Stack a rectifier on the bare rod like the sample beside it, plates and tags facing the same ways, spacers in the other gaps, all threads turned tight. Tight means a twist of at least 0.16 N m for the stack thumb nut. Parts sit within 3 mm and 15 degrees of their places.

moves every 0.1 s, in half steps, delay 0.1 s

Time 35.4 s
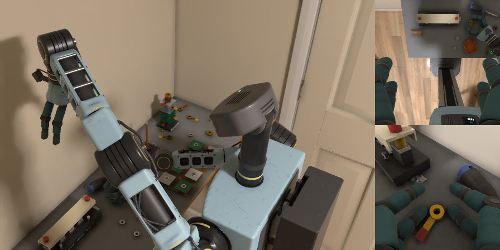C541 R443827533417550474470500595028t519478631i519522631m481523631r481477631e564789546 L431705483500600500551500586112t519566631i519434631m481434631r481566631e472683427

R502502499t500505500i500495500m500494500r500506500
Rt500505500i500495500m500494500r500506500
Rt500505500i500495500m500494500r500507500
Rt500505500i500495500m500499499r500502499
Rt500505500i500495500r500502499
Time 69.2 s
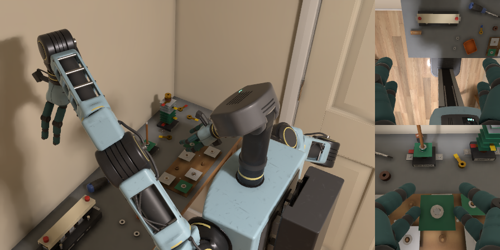C541 R509804583437568537551500586055t519464631i519535631m481530631r481468631e618773535 L431705483500600500551500586112t519566631i519434631m481434631r481566631e472683427

R381386534e395430635
R386402535e391434611
R390424537e381484570
R394462535501500502500e375530533
R397510530
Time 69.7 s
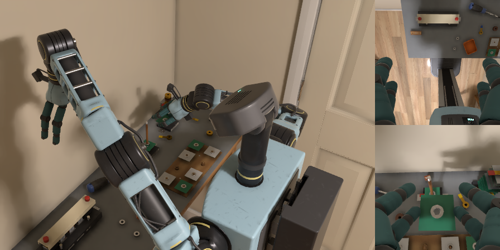C541 R484783591438569538552500585055t519464631i519535631m481530631r481468631e595763561 L431705483500600500551500586112t519566631i519434631m481434631r481566631e472683427

R413542522
R440548514
R466532506
R486516500
hold
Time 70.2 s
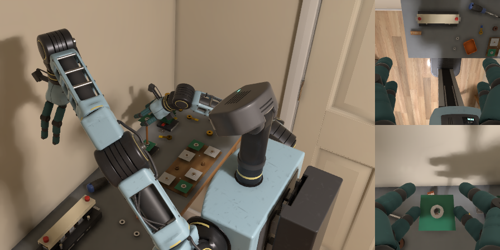C541 R469789596438568538552500585055t519464631i519535631m481530631r481468631e577772561 L431705483500600500551500586112t519566631i519434631m481434631r481566631e472683427

hold
hold
hold
hold
R499502498
R499504498
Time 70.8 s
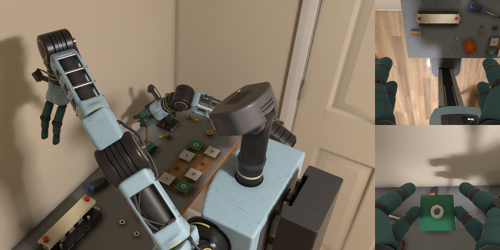C541 R469790596437568538552500586055t519464631i519535631m481530631r481468631e576772561 L431705483500600500551500586112t519566631i519434631m481434631r481566631e472683427

R499506498
R501506497
R501504497
hold
hold
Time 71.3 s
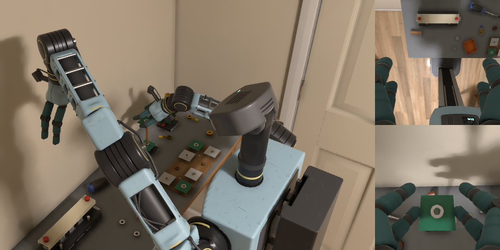C541 R469791596437568538552500586055t519464631i519535631m481530631r481468631e576773560 L431705483500600500551500586112t519566631i519434631m481434631r481566631e472683427

R501502497
R501504497
R502508496
R502512496
R501520497
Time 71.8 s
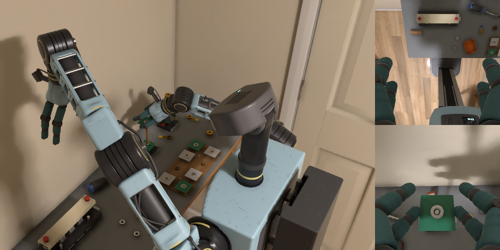C541 R469792596437568538552500586055t519464631i519535631m481530631r481468631e576773560 L431705483500600500551500586112t519566631i519434631m481434631r481566631e472683427

R501528497
R501544497
R501560497
R501570497
R501574497
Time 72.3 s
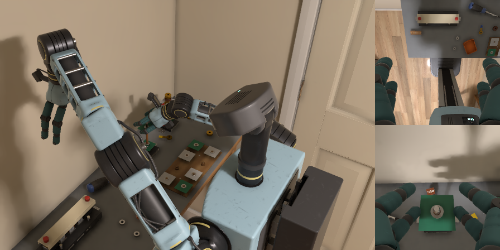C541 R469800596437568538552500586055t519464631i519535631m481530631r481468631e577776558 L431705483500600500551500586112t519566631i519434631m481434631r481566631e472683427

R503574498e500518486
R502570496e498516487
R502554496
R501534497
hold
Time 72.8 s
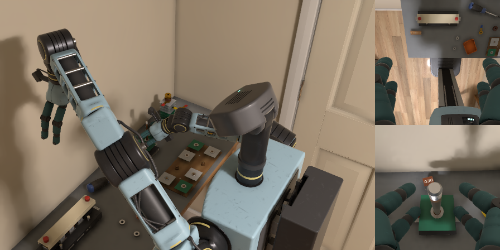C541 R469816596437568538552500586055t519464631i519535631m481530631r481468631e577780555 L431705483500600500551500586112t519566631i519434631m481434631r481566631e472683427

hold
hold
hold
R501500497m500499500r500501500
Rm500500499r500501500
Rt500498500i500502500m500502500r500498500
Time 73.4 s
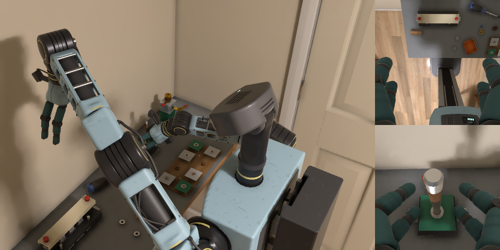C541 R469818596437568538552500586055t519464631i519535631m481531631r481468631e577780555 L431705483500600500551500586112t519566631i519434631m481434631r481566631e472683427

R502496496t500496500i500504500m500504500r500496500
R508482494t500497500i500503500m500503500
R518464488m500506500r500495500
R550446474
R580440466503502501500
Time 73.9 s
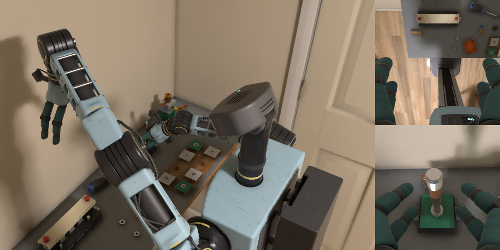C541 R470816596437568538552500586061t519461631i519538631m481535631r481464631e579779555 L431705483500600500551500586112t519566631i519434631m481434631r481566631e472683427

R601460500505506504500e600442510
R605486553506512508500
R600512599507516510500
R594524620508518512500
R592528626509520511500e538480492
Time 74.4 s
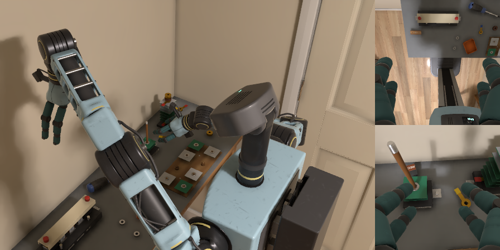C541 R489809601437564543557500582061t519461631i519538631m481538631r481462631e597769556 L431705482500600500551500586112t519566631i519434631m481434631r481566631e472683427

R593528628512520511500e524486493
R591528629512522511500e512492497
R587528630512520511500
R569528629511520509500
R546526626510518508500
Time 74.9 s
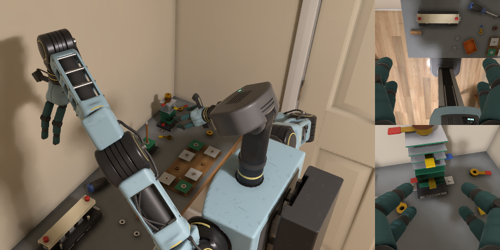C541 R508816629438555556568501574061t519461631i519538631m481538631r481462631e603765556 L431705483500600500551500586112t519566631i519434631m481434631r481566631e472683427

R512516600508514504500
R489506570
R482500534503504501500
R489498512
hold
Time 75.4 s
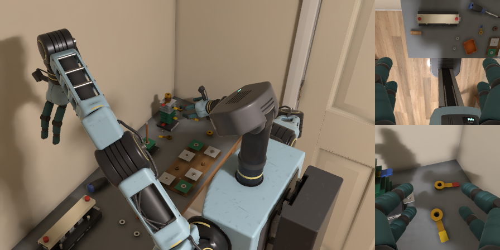C541 R512819649442551564574500568061t519461631i519538631m481538631r481462631e593766560 L431705483500600500551500586112t519566631i519434631m481434631r481566631e472683427

hold
hold
R498514497500498500500t500506500i500494500m500494500r500506500
R498528497501496502500t500512500i500488500m500488500r500512500
R498538497t500512500i500488500m500488500r500512500
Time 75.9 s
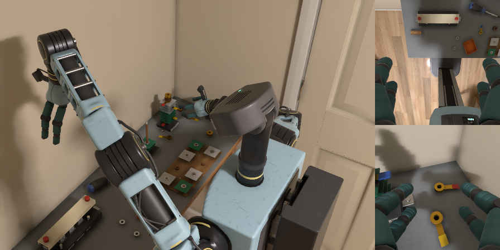C541 R511820650442550564574500568059t519462631i519537631m481537631r481462631e591766561 L431705483500600500551500586112t519566631i519434631m481434631r481566631e472683427

R501536497t500505500i500496500m500496500r500504500
R502524496t500505499i500491498m500491498r500509498
R502512496t500504500i500495500m500495500r500505500
Rt500506499i500491498m500491498r500509498
Rt500512497i500483495m500483495r500518495
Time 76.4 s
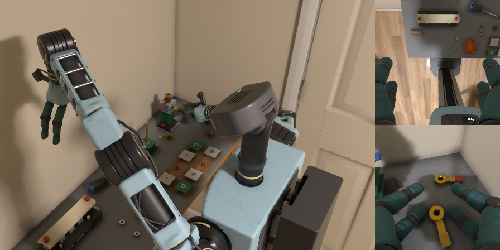C541 R511827650440549563573500569032t519475631i519524630m481524630r481476631e588767561 L431705483500600500551500586112t519566631i519434631m481434631r481566631e472683427

Rt500516494i500477491m500477491r500525490
Rt500497501i500505502m500505502r500495501
Rm500508503r500492502
Rt500498503i500505505m500505502r500495502
Rt500502501i500499502
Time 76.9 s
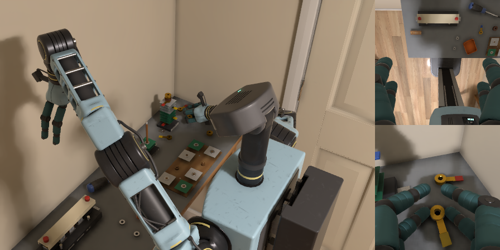C541 R511827650440550563573500569018t519481630i519516629m481519630r481480630e588767561 L431705483500600500551500586112t519566631i519434631m481434631r481566631e472683427

Rt500504501r500499501
Rt500504500i500496500
Rt500505500i500495500
Rt500505500i500495500
Rt500505500i500495500
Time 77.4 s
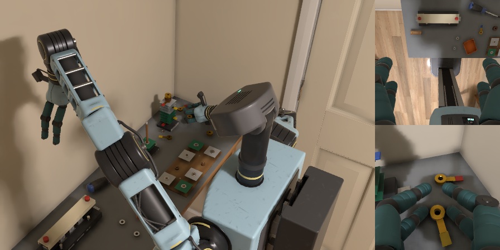C541 R511827650440550563573500569010t519486631i519513631m481520631r481479631e588767561 L431705483500600500551500586112t519566631i519434631m481434631r481566631e472683427

Rt500505500i500495500
Rt500505500i500495500
Rt500505500i500496500
Rt500502499i500497498m500497499r500504499
Rt500504498i500493497m500493499r500508498
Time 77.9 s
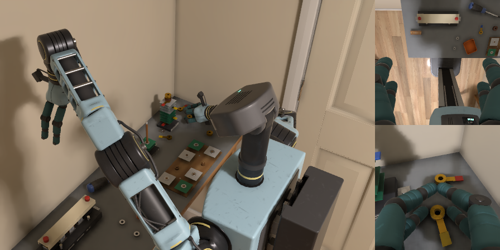C541 R511827650440550563573500569000t519493631i519507631m481521631r481479631e588767561 L431705483500600500551500586112t519566631i519434631m481434631r481566631e472683427

Rt500503498i500494497m500494499r500507498
Rt500503499r500505499
Ri500495498
hold
hold
hold
hold
hold
hold
hold
Rt500502498i500496498
hold
Rt500502499
hold
hold
hold
hold
hold
hold
Rt500502499
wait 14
Ri500497498
hold
hold
hold
hold
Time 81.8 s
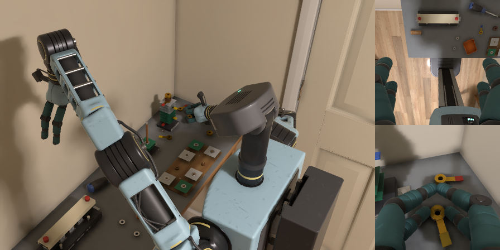C541 R511827650440550563573500569000t519493630i519506630m481517630r481482630e588767561 L431705483500600500551500586112t519566631i519434631m481434631r481566631e472683427

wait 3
R501486497
R501470494
R502444484
R501422466
R499406431
R493398399
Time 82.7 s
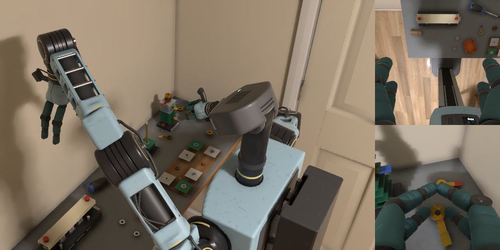C541 R511820648440550563573500569000t519493630i519506630m481518630r481483630e593766560 L431705483500600500551500586112t519566631i519434631m481434631r481566631e472683427

R473402376e559512458
R449412370502502499500e530526466
R425426370e493538478
R408434374e466544492
R398440376e443544502
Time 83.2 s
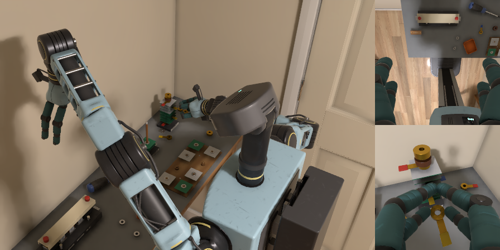C541 R504801624442550564573499568000t519493630i519506630m481518630r481483630e603770552 L431705482500600500551500586112t519566631i519434631m481434631r481566631e472683427

R394444378499500503500e425544507
R397446379e411544507
R403448387e403542502
R422458408500500500500e413534500
R443468432
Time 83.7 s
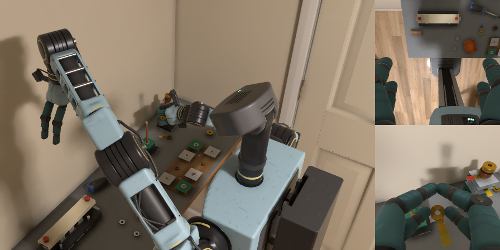C541 R482789599442550565574500567000t519493630i519506630m481518630r481483630e588779553 L431705483500600500551500586112t519566631i519434631m481434631r481566631e472683427

R469482461
hold
hold
hold
hold
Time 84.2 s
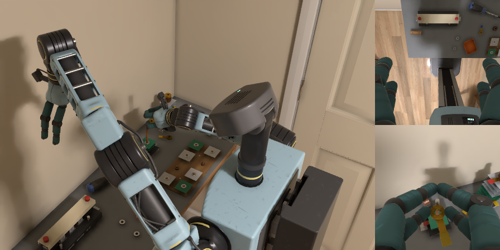C541 R475785590442550565574499567000t519493630i519506630m481518630r481483630e579783552 L431705483500600500551500586112t519566631i519434631m481434631r481566631e472683427

R501498497
hold
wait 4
R489502512
R478504524500498500500
R471506529
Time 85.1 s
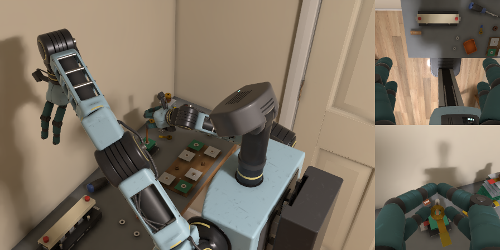C541 R474785591442550564574500567000t519493630i519506630m481518630r481483630e579783552 L431705483500600500551500586112t519566631i519434631m481434631r481566631e472683427

R475508524
R486510514500498500500
R493510507
R498510501
R501510497
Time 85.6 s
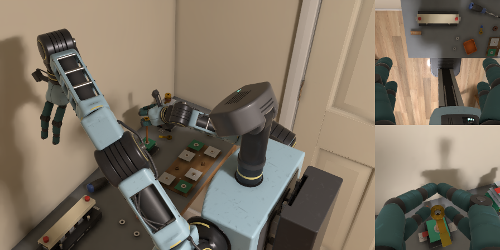C541 R470787596441550563573500568000t519493630i519506630m481518630r481483630e575783553 L431705483500600500551500586112t519566631i519434631m481434631r481566631e472683427

R501510497
R501514497
R501520497e504502499
R502530496
R503558498
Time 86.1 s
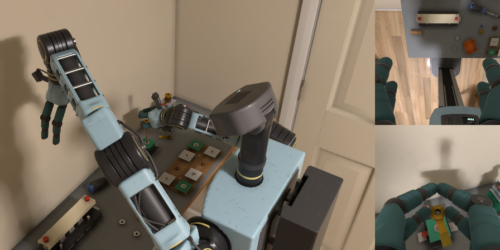C541 R469791596441550563573500568000t519493630i519506630m481518630r481483630e575784552 L431705483500600500551500586112t519566631i519434631m481434631r481566631e472683427

R501586497
R501604497e507524471
R501604497e504524471
R502578496e503516479
R502548496
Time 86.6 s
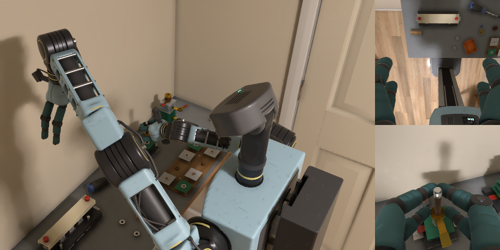C541 R469808596441550563573500568000t519493630i519506630m481518630r481483630e577787547 L431705483500600500551500586112t519566631i519434631m481434631r481566631e472683427

R502520496
R501506497
hold
hold
hold
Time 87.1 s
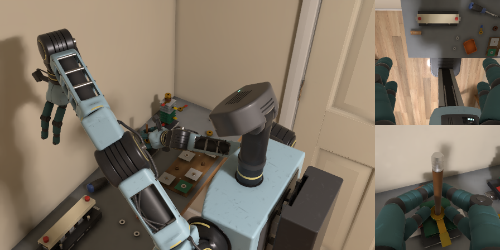C541 R470815596441550563573500568000t519493630i519506630m481518630r481483630e577789545 L431705483500600500551500586112t519566631i519434631m481434631r481566631e472683427

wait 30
Ri500496499
hold
hold
hold
hold
hold
hold
hold
hold
hold
hold
hold
hold
hold
hold
hold
hold
Ri500497498
hold
hold
hold
hold
Rt500501499i500497499
R502500499t500492501i500506501m500503500r500497500
Rt500480502i500521502m500512501r500488501
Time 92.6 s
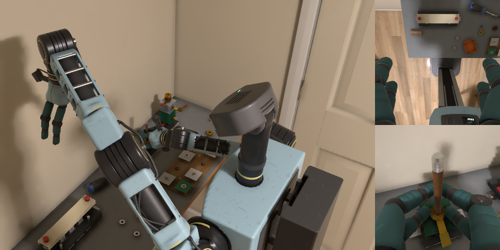C541 R469815596441550563573500568000t519493630i519506630m481518630r481483630e577789545 L431705483500600500551500586112t519566631i519434631m481434631r481566631e472683427

R502498496t500475501i500529501m500517501r500483501
R506482491t500479500i500524500r500485501
R515464483t500488499m500509500r500491500
R538446460
R567442446499498498500e569478507
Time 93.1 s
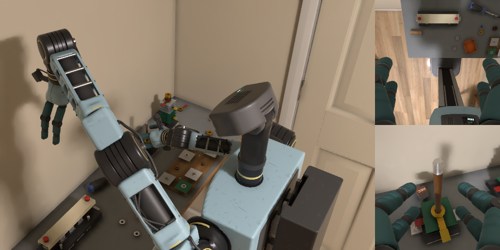C541 R471811594441550563573500568054t519464631i519535631m481534631r481466631e578789546 L431705483500600500551500586112t519566631i519434631m481434631r481566631e472683427

R601468464494490494500t500501500i500500499e607446520
R624502502488482489500t500501500i500499500e630406533
R634532538483474482500
R634544557484470479500
R627546560484470479500
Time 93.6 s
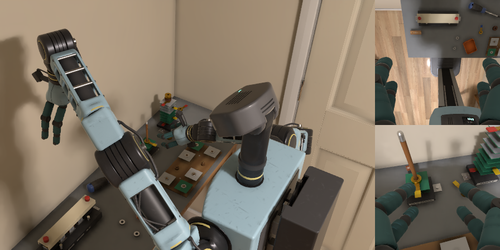C541 R494810593439559553565500576055t519464631i519535631m481535631r481465631e601775550 L431705483500600500551500586112t519566631i519434631m481434631r481566631e472683427

R614542556487472480500e556386515
R589530544489480483500e534430504
R565520533492486488500e519466497
R539510519
hold
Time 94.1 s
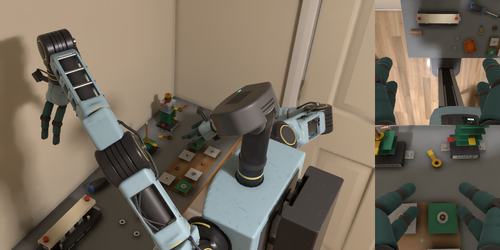C541 R515818603438570536551500586055t519464631i519535631m481535631r481465631e614754553 L431705483500600500551500586112t519566631i519434631m481434631r481566631e472683427

hold
R502498499502500499500
R501498497
hold
hold
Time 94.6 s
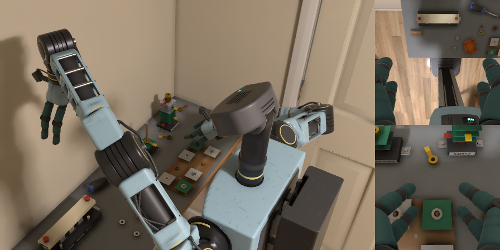C541 R516818603439571536550500586055t519464631i519535631m481535631r481465631e615753552 L431705483500600500551500586112t519566631i519434631m481434631r481566631e472683427

Re501522490
R502498499e503548476
Re502572463
Re496584455
R499498496e488590450
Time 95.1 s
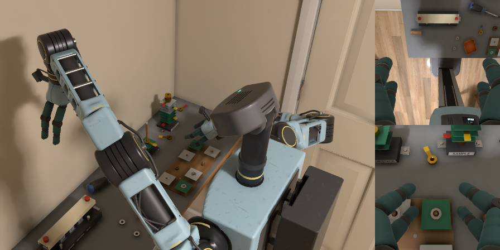C541 R516818604439571536551500586055t519464631i519535631m481535631r481465631e615760549 L431705483500600500551500586112t519566631i519434631m481434631r481566631e472683427

Re485572460
hold
hold
hold
hold
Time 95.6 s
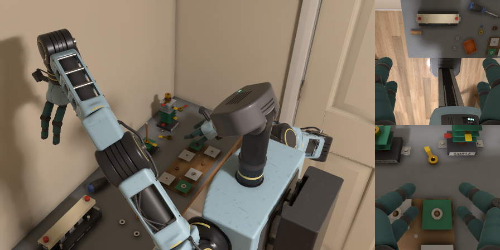C541 R516818603439571536550500586055t519464631i519535631m481535631r481465631e613772541 L431705483500600500551500586112t519566631i519434631m481434631r481566631e472683427

R501512497
R502526496
R502536496
R502536496
R501524497
R502512499
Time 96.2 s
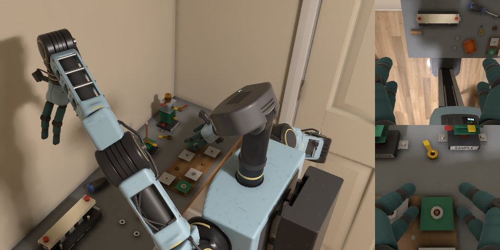C541 R516824603439571536551500586055t519464631i519535631m481535631r481465631e613774541 L431705483500600500551500586112t519566631i519434631m481434631r481566631e472683427

hold
hold
hold
Rm500496500r500504500
hold
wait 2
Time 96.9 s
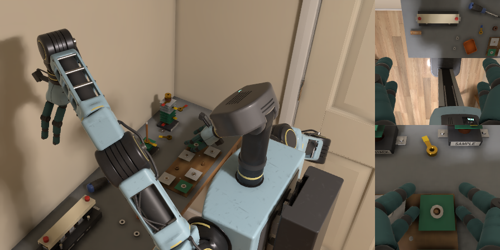C541 R516826603439571536551500586055t519464631i519535631m481533631r481467631e612774540 L431705483500600500551500586112t519566631i519434631m481434631r481566631e472683427

Rr500503500
R501498497r500505500
Rr500506499
Rr500506499
Rm500498500
Rm500497500
hold
Rm500496499
Rm500495499
Rm500493499r500506499
Rm500492499r500507499
Rr500508499
Rm500492499
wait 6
R501488497
R501478497
R498462497
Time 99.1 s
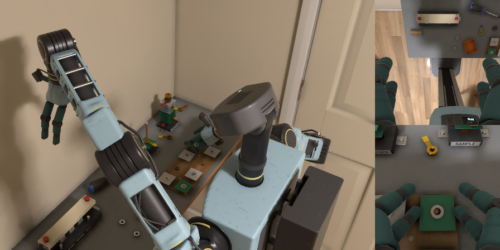C541 R516825603439571536551500586055t519464631i519535631m481531631r481469631e612774540 L431705483500600500551500586112t519566631i519434631m481434631r481566631e472683427

R493448493
R473426485
R449406474e481486532
R423392465e466482549
R410388459e452472566
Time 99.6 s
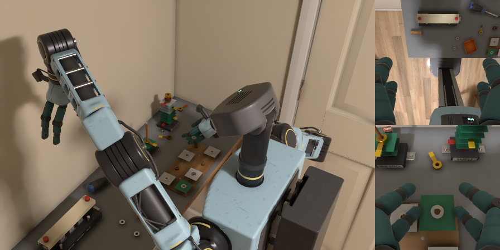C541 R512813601439571536551500586055t519464631i519535631m481531631r481469631e612773542 L431705483500600500551500586112t519566631i519434631m481434631r481566631e472683427

R399390457
R394396460
R384414474e397472573
R377438489498500501500e374504553
R379468502498500501500e367530528
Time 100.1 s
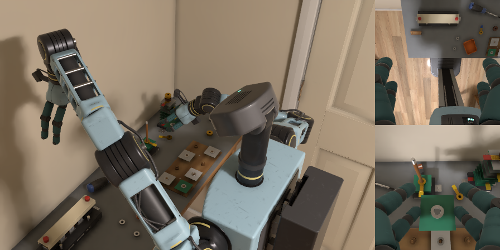C541 R490791594440571536551499586055t519464631i519535631m481531631r481469631e597766558 L431705483500600500551500586112t519566631i519434631m481434631r481566631e472683427

R391492510e380536511
R420510510
R451516509
R478512503
R493506500
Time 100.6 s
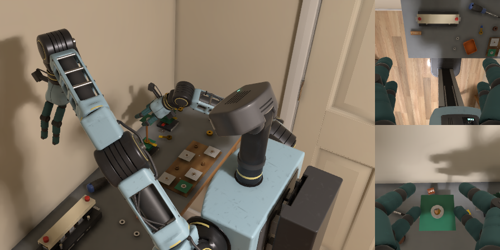C541 R470789596440571536551500586055t519464631i519535631m481531631r481469631e575771561 L430705483500600500551500586112t519566631i519434631m481434631r481566631e472683427

hold
hold
hold
R499502498
R499504498
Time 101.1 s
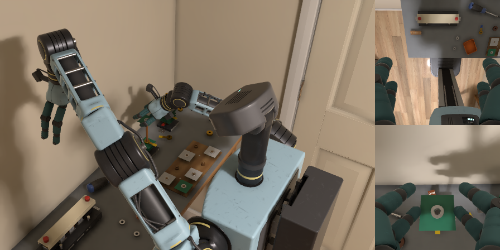C541 R469790596439571536551500586055t519464631i519535631m481531631r481469631e574772561 L431705483500600500551500586112t519566631i519434631m481434631r481566631e472683427

R501508497
R501508497
hold
hold
hold
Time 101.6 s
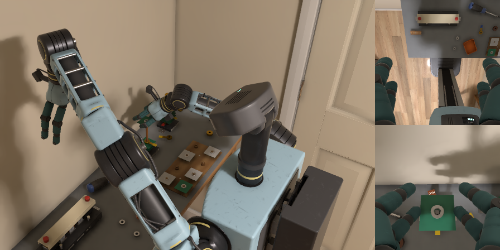C541 R468791596439571536551500586055t519464631i519535631m481531631r481469631e574772561 L431705483500600500551500586112t519566631i519434631m481434631r481566631e472683427

hold
R502500496
R502502496
R502506496
R501512497
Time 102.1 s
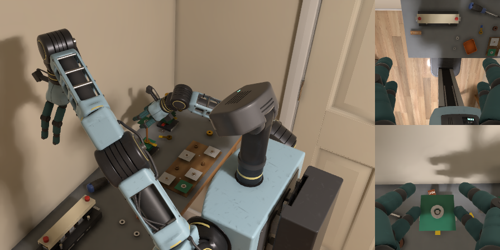C541 R468792596439571536551500586055t519464631i519535631m481531631r481469631e574772561 L431705483500600500551500586112t519566631i519434631m481434631r481566631e472683427

R501520497
R501528497
R502540496
R501550497
R502558496
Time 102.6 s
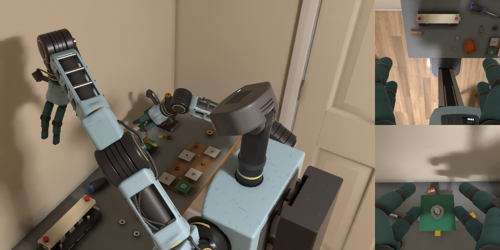C541 R468797596439571536551500586055t519464631i519535631m481531631r481469631e575774560 L431705483500600500551500586112t519566631i519434631m481434631r481566631e472683427

R501560497
R501562497
R501558497e501514490
R502546496
R503530498
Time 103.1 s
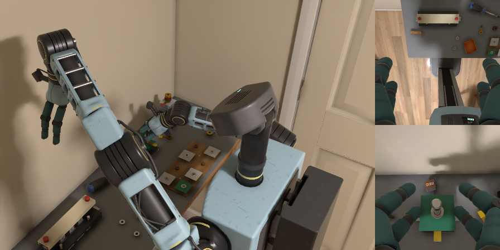C541 R468810596439571536551500586055t519464631i519535631m481531631r481469631e576778557 L431705483500600500551500586112t519566631i519434631m481434631r481566631e472683427

hold
R501504497
hold
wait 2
Rm500499500r500501500
R501500497m500499500r500499500
